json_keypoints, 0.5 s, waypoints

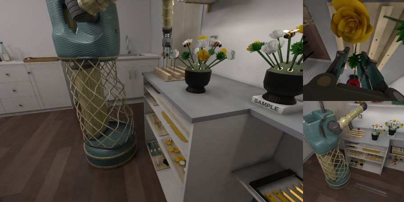R 580 125 1032, 9 -40 -91, 97 24 -1, 32. Base. Camera 723 -1100 1146, -21 89 -40, 97 22 -1
{"arm": {"points": [569.5, 173.1, 1141.2, 554.6, 119.1, 1031.9, 605.0, 131.6, 1031.2]}, "base": [0.0, 0.0, 0.000]}

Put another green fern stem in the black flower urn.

{"arm": {"points": [569.8, 171.5, 1177.7, 556.0, 117.6, 1068.5, 604.6, 129.7, 1067.8]}}
